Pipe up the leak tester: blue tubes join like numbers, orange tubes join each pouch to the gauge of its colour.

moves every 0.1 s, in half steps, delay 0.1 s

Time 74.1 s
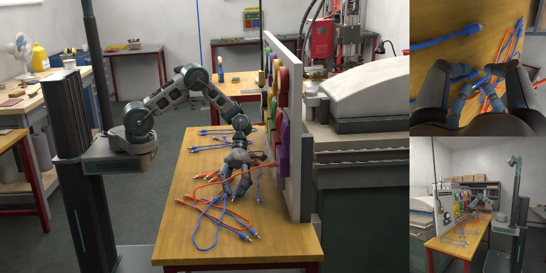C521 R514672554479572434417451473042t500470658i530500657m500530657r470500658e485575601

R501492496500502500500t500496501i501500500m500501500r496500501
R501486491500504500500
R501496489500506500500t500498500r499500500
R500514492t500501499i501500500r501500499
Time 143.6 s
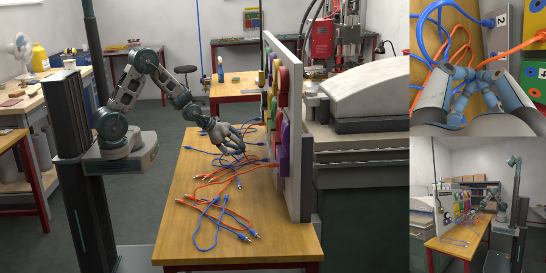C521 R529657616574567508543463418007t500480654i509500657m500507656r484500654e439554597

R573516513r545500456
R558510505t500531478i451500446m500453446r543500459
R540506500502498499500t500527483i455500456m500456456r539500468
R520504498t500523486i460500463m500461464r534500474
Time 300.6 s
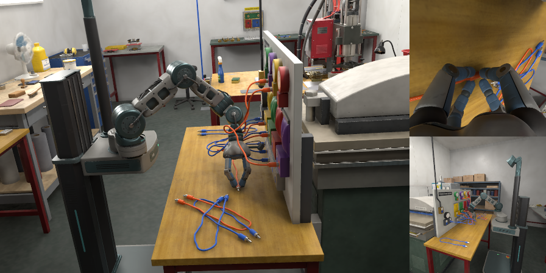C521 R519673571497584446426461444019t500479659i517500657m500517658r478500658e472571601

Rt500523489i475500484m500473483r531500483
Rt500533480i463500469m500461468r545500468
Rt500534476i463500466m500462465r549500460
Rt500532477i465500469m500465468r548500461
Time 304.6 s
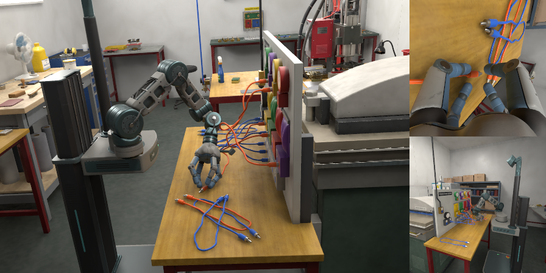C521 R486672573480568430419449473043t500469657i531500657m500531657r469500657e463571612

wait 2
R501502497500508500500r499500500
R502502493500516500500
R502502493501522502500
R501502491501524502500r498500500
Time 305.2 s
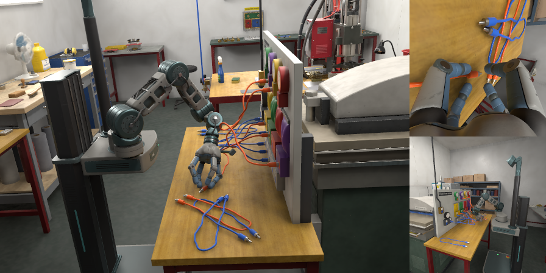C521 R486672573477569431417449477043t500469657i531500657m500531657r469500657e465571611

R502502493500524500500
R500502494500524500500t500498500
R500502494498522501500t500498501
R500502494498520501500r499500501
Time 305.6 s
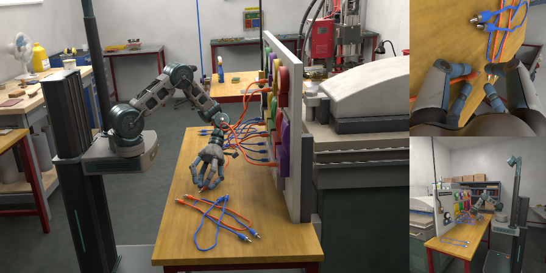C521 R486672571465569436415448491043t500469657i531500657m500531657r469500657e469573608

R501502496t500498501
Rt500497501
Rr498500501
hold
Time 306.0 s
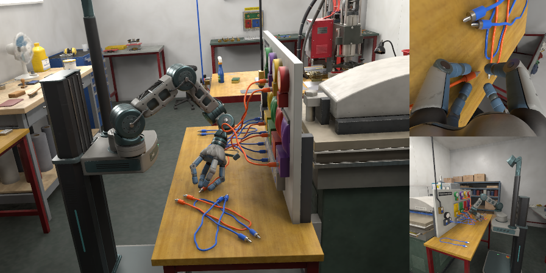C521 R486672571459568439414448499043t500469657i531500657m500531657r469500657e472575607

hold
R499504498500496500500
R499506498500492500500t500503500i496500500m500496500r504500500
Rt500504500
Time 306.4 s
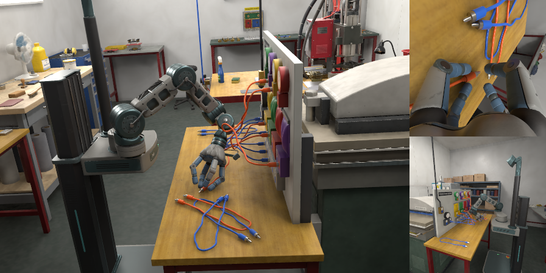C521 R486672571461568438414448497042t500470657i531500657m500531657r470500657e471574607

R500508500t500504500i496500500m500496500r504500500
R500510500t500504500i496500500m500496500r504500500
R500510500t500504500i496500500m500496500r503500500
R499510498t500503501i496500500m500496500r503500501
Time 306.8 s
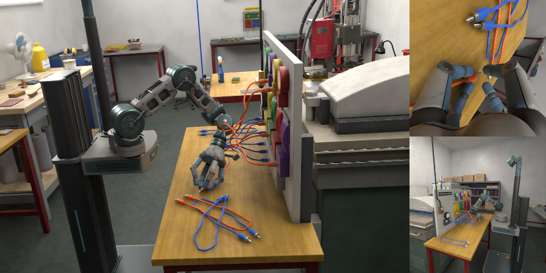C521 R486673571462568438414448496031t500476656i527500657m500526657r476500656e471575607

Rt500497501i496500500m500496500r497500501
R499506498i496500500m500496500
Ri496500500m500496500
Ri496500500m500496500
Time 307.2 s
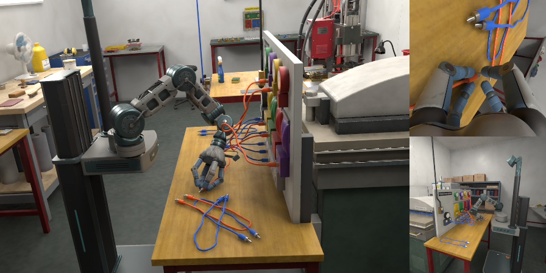C521 R486674571462568438414448496024t500478656i521500657m500521657r478500656e471575607

Ri496500501m500496501
Ri496500500m500496500
Ri495500500m500495500
Ri494500500m500494500
hold
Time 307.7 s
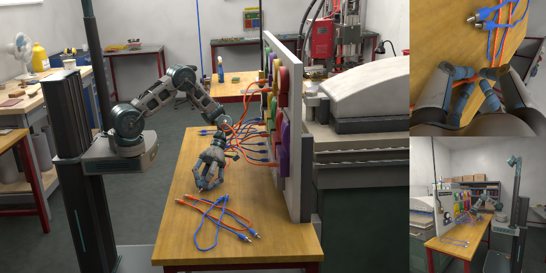C521 R486674571462568438414448496020t500478656i517500657m500517657r478500656e471575607

Ri495500500m500495500
R499504498i494500500m500494500
R499502498i494500500m500494500
Ri494500500m500494500
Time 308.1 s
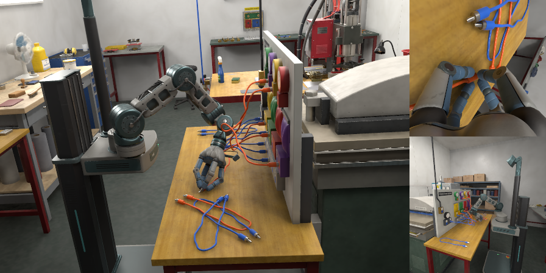C521 R486674571462568438414448496015t500478656i512500658m500512658r478500656e471575607

Rt500509497i481500488m500481488r514500494
R502502499t500521489i464500471m500464471r532500481
Rt500530481i454500454m500454454r543500467
R500500500t500523485i461500464m500461464r535500474
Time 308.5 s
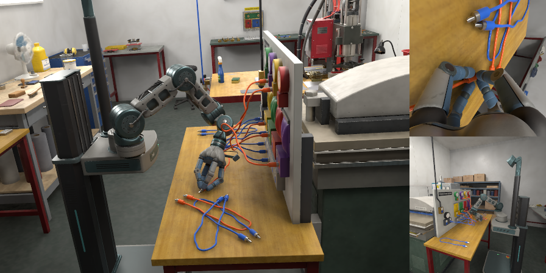C521 R486674571462568438415448496010t500480655i509500658m500509658r480500655e471575607

Rt500517490i468500474m500468474r528500482
Rt500517490i467500473m500467473r528500482
R499492503500496500500
R494476506500490500500t500516491i470500476m500470476r525500484
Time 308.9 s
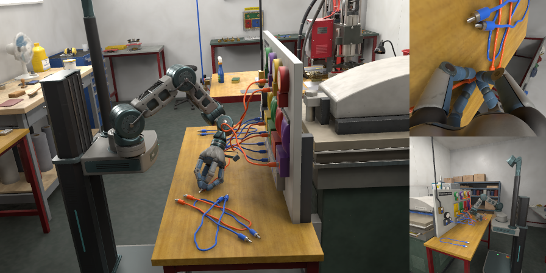C521 R486674570462568438415448496008t500481654i508500657m500508657r481500655e471575607

R487454512502482499500t500510495i477500484m500477484r518500490
R483436520504472499500i478500485m500478485r517500491
R482424529506462498500
R484420536506456498500t500512494i475500482m500475482r520500489
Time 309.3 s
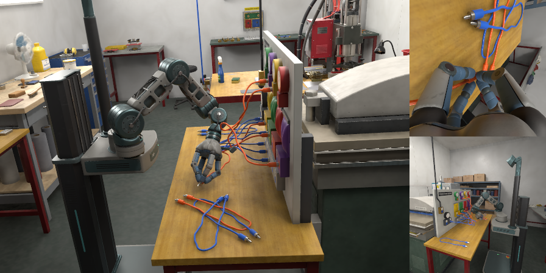C521 R484663574473570434416449481010t500480655i509500657m500509657r481500655e458563608

R486422544504452501500t500515492i471500478m500471478r524500485
R490426549503448501500t500518490i466500473m500466473r529500481
R496428554502444499500t500521487i463500468m500463468r533500477
R499428557500444500500t500524485i460500463m500460463r536500473
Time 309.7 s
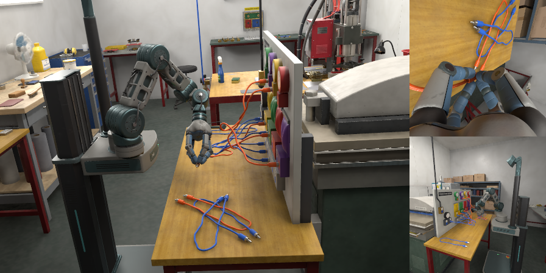C521 R482649582495572431426451454009t500480655i508500657m500508657r481500655e445552608

R506428561501446502500t500526482i457500458m500457458r539500468e458458473
R516424564501446504500t500526483e475464466
R524422564501446504500r539500469
R528420564501446502500
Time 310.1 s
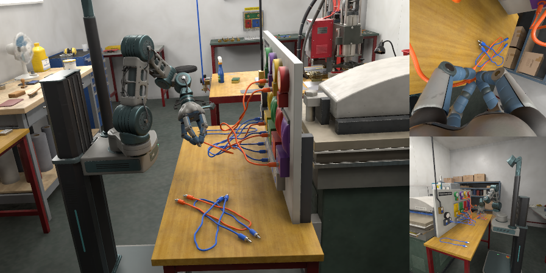C521 R484633595523573436451452427008t500481654i508500656m500508656r482500654e434543601

R535420565501448502500e509490468
R541420565501450502500
R547422563500452500500
R548420560499454498500
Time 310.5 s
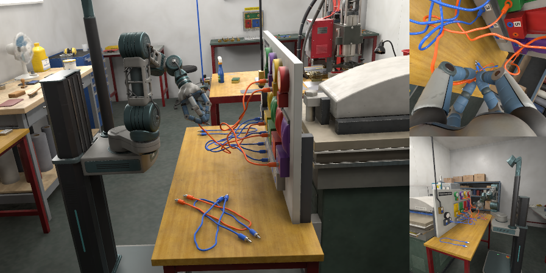C521 R492616608544575451484453413008t500481654i508500656m500508656r482500654e434541594

R554422559499456496500
R562426556498458494500
R565426553498460494500
R568428550498462494500
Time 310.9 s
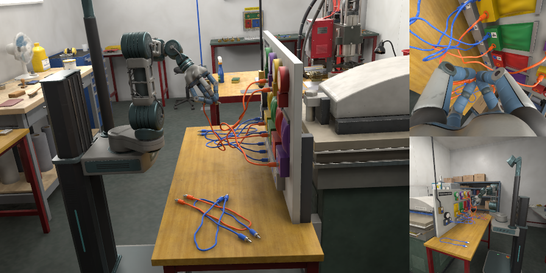C521 R503600621559574468512452413008t500481654i508500656m500508656r482500654e436541592

R574432548500464494500
R581436544500466492500
R587446538500470492500
R596458531498472492500
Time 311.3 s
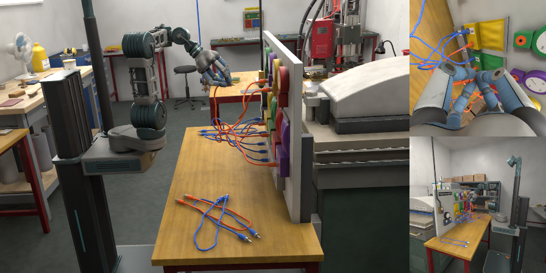C521 R518586632568572484532451419007t500481654i508500656m500508656r482500654e438541594

R595472523498476492500
R586484513500482494500
R566494504501490496500
R550502499501494497500
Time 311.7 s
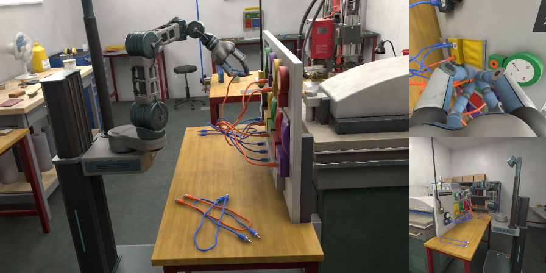C521 R537579637573569494544448427008t500481654i508500656m500508656r482500654e440541598

R531504499
hold
R503500501
hold
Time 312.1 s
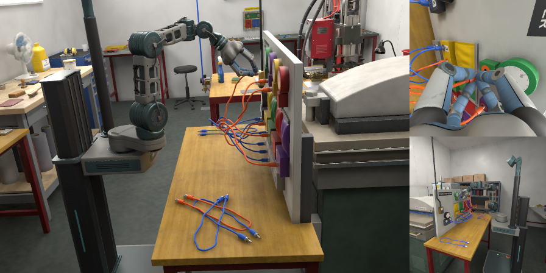C521 R545580637573568497545448428008t500481654i508500656m500508656r482500654e442541600

hold
R504500499501500504500
R508498498501500510500
R510500499502502512500
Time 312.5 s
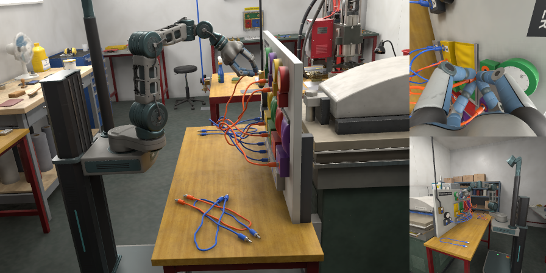C521 R545580637573568497545448427008t500481654i508500656m500508656r482500654e443541600

R511500501
R510500499
R510500499
R510500499
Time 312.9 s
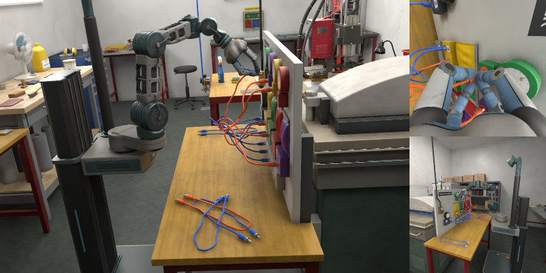C521 R547580637569572497547451427008t500481654i508500656m500508656r482500654e446542603

R509498501
R508498500
R510500499
R514502498
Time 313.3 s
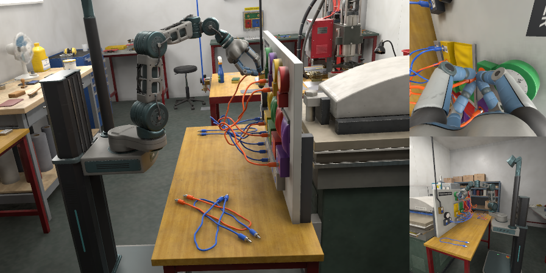C521 R549580637569572497547451427008t500481654i508500656m500508656r482500654e447542603

R516502497
R516502499500500500500
hold
hold
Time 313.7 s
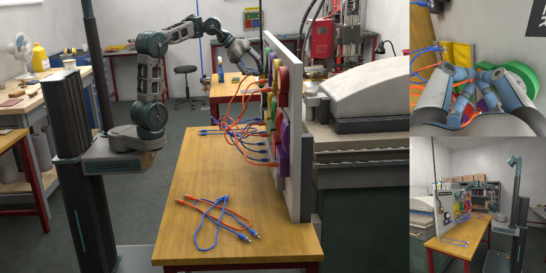C521 R550580637569573497548452427008t500481654i508500656m500508656r482500654e448542604

hold
R508502498
R510500497
R511500496
R515502495
R518502497
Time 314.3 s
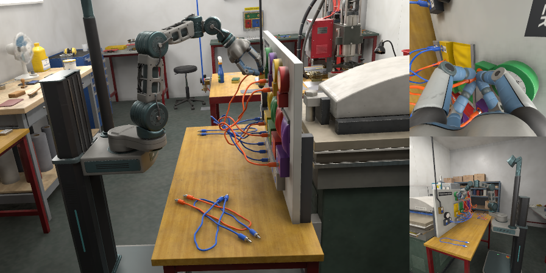C521 R550579637569573497548452427008t500481654i508500656m500508656r482500654e448542604

R520502496
R522504497
R524504497
R527506498
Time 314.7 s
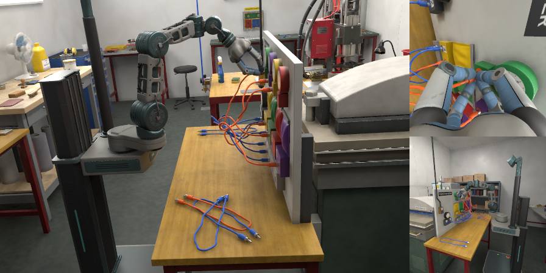C521 R550579637568573497548452427007t500482653i508500656m500508656r482500654e449542605

R529508497
R527504498
R529504497
hold
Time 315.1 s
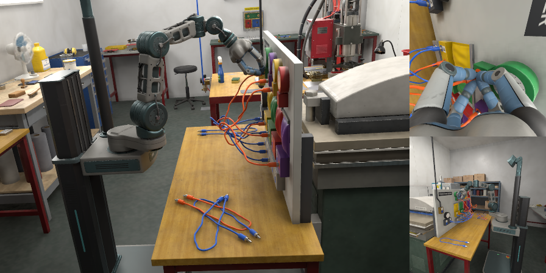C521 R551580637568573497549452427006t500483653i508500656m500508656r484500653e450542605

hold
R523504499
R516504499
R510502499
R504502499
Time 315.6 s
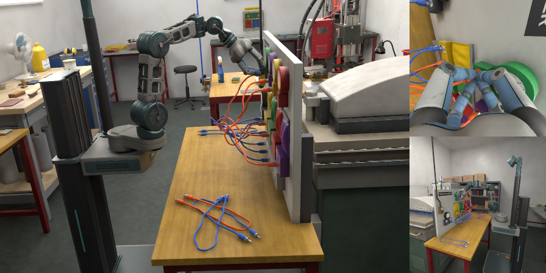C521 R551580637568573497548452427006t500483653i508500656m500508656r484500653e449542605

hold
R504502499
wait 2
R502502499499500498500t500521487i461500464m500461464r533500474
R500502500501500496500t500510495i481500483m500481483r518500489
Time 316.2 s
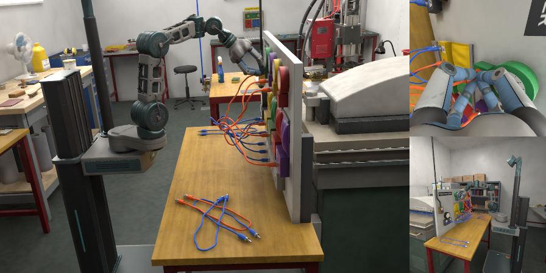C521 R551580637569573497548452427006t500483653i508500656m500508656r484500653e448542604

R496504501500500494500t500497503i507500498m500507498r498500501
R494504502499500490500t500491504i518500501m500518501r490500504
R492506502499500490500t500490505r489500505
R492510500499498490500t500490504r488500505
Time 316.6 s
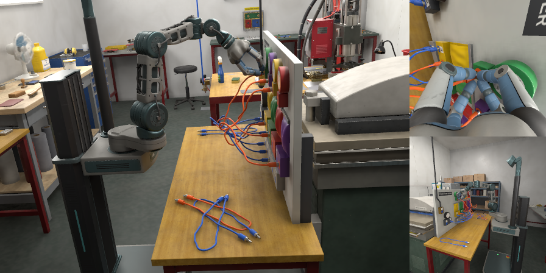C521 R551579637572569497545449427013t500481655i513500655m500513655r482500654e446542603

R494508502500498487500i509500502m500509502r491500503
R496504499501500489500t500499500i507500502m500507502r496500501
R496502499500500492500t500502499i506500502m500506502r501500499
R498502501i505500502m500505502r503500499
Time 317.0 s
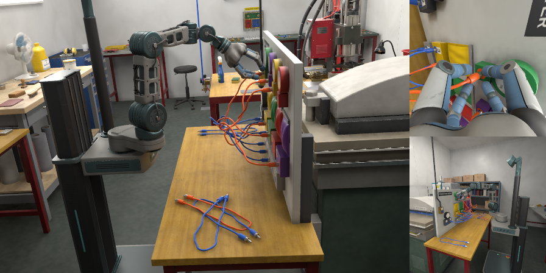C521 R549581637578563497542446427034t500471658i525500657m500525657r471500659e443541600

hold
hold
Rt500505500i497500501m500497501r506500500
Ri495500500m500495500
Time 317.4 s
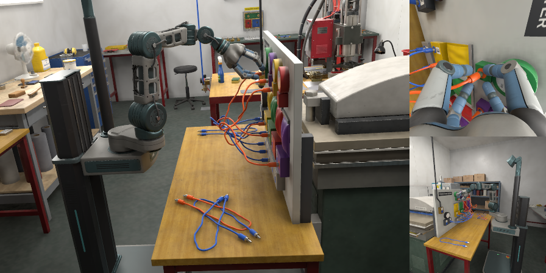C521 R549581637579561497541444427035t500474657i527500658m500527658r473500658e442541599

Rt500505500i494500500m500494500r506500500
Ri493500499m500493499
Rt500499500i494500500m500494500r501500500
Rt500499500i494500500m500494500r500500499
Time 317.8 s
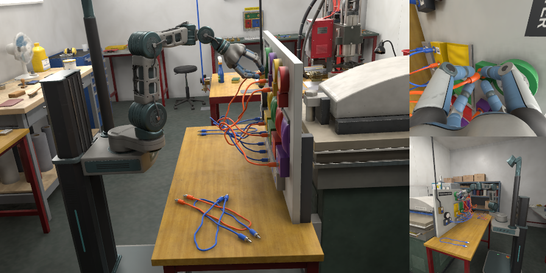C521 R549581637579562497541445427024t500478658i521500658m500521658r477500658e442541599

Ri495500500m500495500
Ri494500500m500494500
Ri494500500m500494500
Ri494500500m500494500
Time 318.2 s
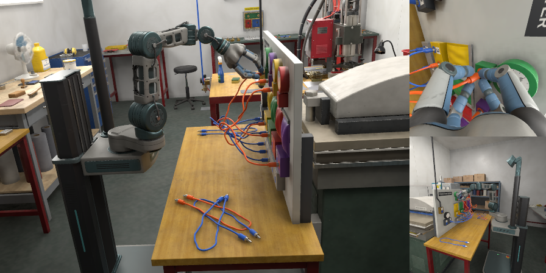C521 R549581637579562497541445427018t500477658i514500658m500513658r477500658e442541599

Ri494500500m500494500
Ri494500500m500494500
Rt500509497i487500493m500487493r513500495
Rt500524486i465500472m500465472r536500477
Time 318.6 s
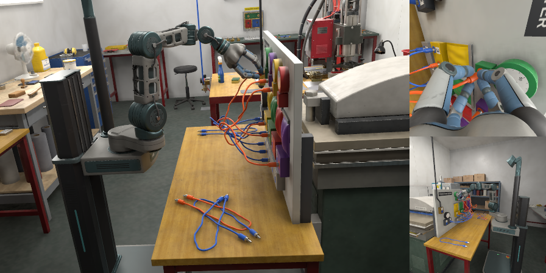C521 R549581637579562497541445427015t500477658i511500659m500511659r477500658e442541599

Rt500537474i451500448m500451448r551500456
Rt500538470i449500440m500449440r552500448
Ri450500442m500450442r551500450
Rt500534474i452500446m500452446r549500453
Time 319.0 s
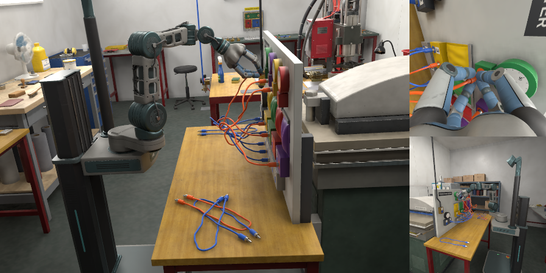C521 R549581637579561497540444427008t500481656i508500657m500508657r481500656e442541599

Rt500530479i456500456m500456455r545500462
Rt500531478i455500453m500455453r546500460
Rt500534474i452500446m500452446r550500453
Rt500536473i451500443m500450443r551500450
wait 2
R501496502
R501492504
R505494503t500534475i452500447m500452446r549500453
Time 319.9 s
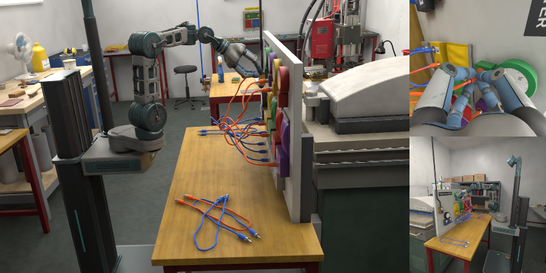C521 R549580637579562497541444427008t500481656i508500657m500508657r481500656e442541599

R509496501t500530480i456500456m500456456r545500462
R513498500t500531479i455500454m500455454r546500460
R515498502t500534475i452500447m500452446r550500453
R519500500t500536473i451500443m500451442r551500449
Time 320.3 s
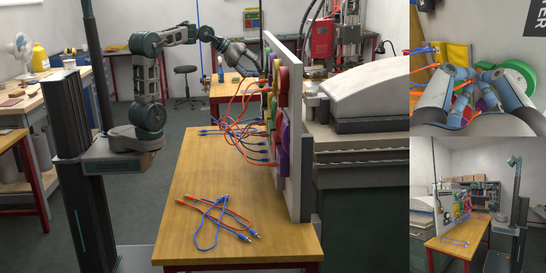C521 R549580637578562497541445428008t500481656i508500657m500508657r481500656e443541600

R521500500
R525500501t500536472r551500450
R527500500m500451443
R529502499
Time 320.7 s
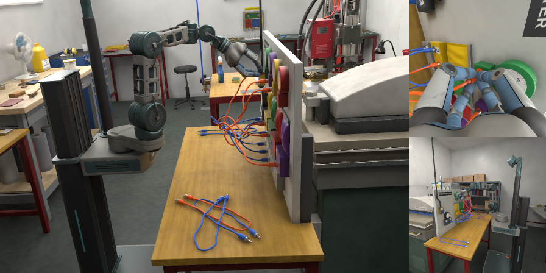C521 R550580637578563497541445428007t500481655i508500657m500508657r481500656e444541601

R532504501
R523502499
hold
hold
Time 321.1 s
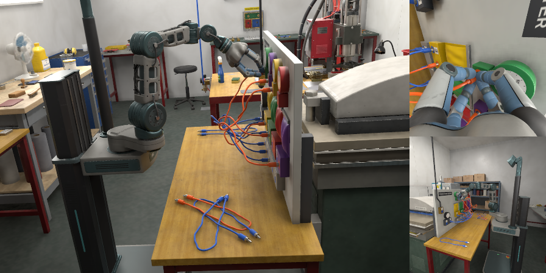C521 R551580637578563497542445428007t500482655i508500656m500508657r481500656e444541601

R513502500
R504502501
R500502500
R496502501
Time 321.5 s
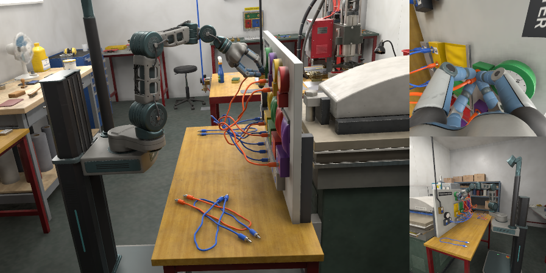C521 R551580637578562497541445428007t500482655i508500657m500508657r481500656e444541601

hold
hold
R500500500
hold
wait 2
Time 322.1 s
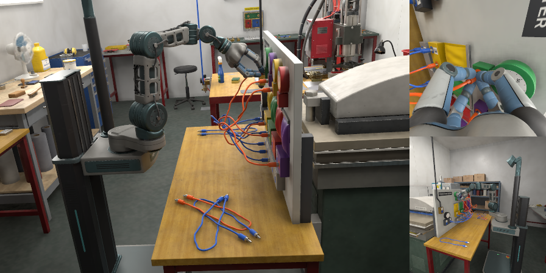C521 R551580637579561497540444427007t500482655i508500657m500508657r481500656e443541600

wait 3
Ri452500443m500452443
Rt500534475i454500447m500454447r550500453
Rt500518490i474500479m500474479r529500482
Rt500499500i503500500m500503500r499500500
Rt500498500i505500500m500505500r498500500
Rt500497500i507500501m500507501r497500500
Ri504500500m500504500
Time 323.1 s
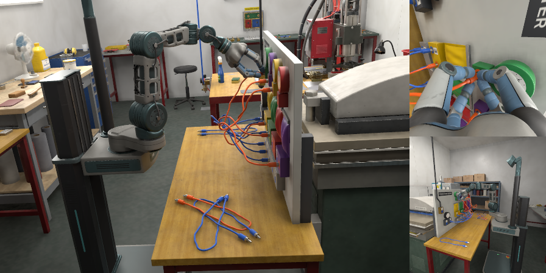C521 R551580637579561497541444427014t500479656i512500657m500512657r477500657e443541600

Rr500500499
R492498500t500492500i517500500m500517500r494500499
R475496501501500502500t500489502i519500501m500519501r492500500
R453494502498498507500i514500501m500514501r491500501
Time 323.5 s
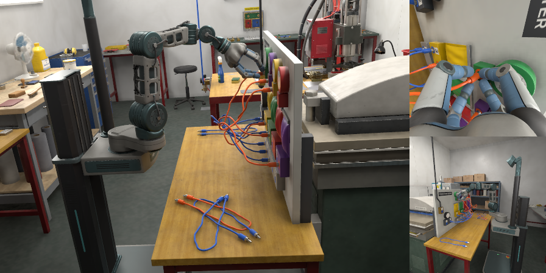C521 R548580637578562497541445427034t500472656i525500657m500525657r472500656e442541599

R430494503497494511500t500496501i508500500m500508500r495500501
R411494503497492516500t500497500i506500500m500506500r496500500
R394496504496490520500t500498500r498500500
R387500502495488525500i503500500r498500500
